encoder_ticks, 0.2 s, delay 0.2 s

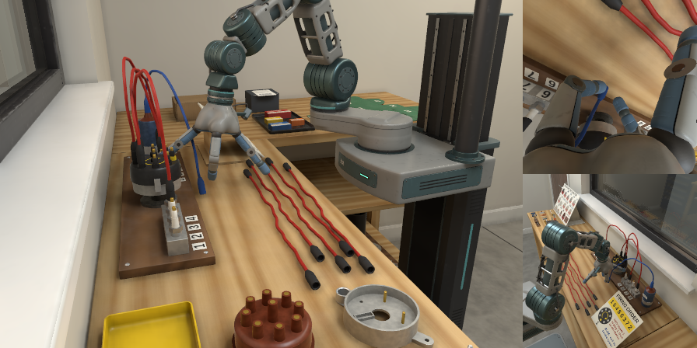R joints 56 -77 17 112 1 40 -54, 531 0 916, 18 5 -98, 26 96 10, 24, tips 0 -22 157, 124 0 138, 0 21 157, -124 0 138. Torso joints 574. Base. Camera 755 963 1283, -32 -88 -36, -94 34 -2
2689,1170,2240,3326,2061,2505,1430,24,0,-22,157,124,0,138,0,21,157,-124,0,138,574,0,0,2048

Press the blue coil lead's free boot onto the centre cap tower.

2672,1209,2304,3292,2057,2471,1411,25,0,-21,157,125,0,138,0,22,157,-124,0,137,574,0,0,2048
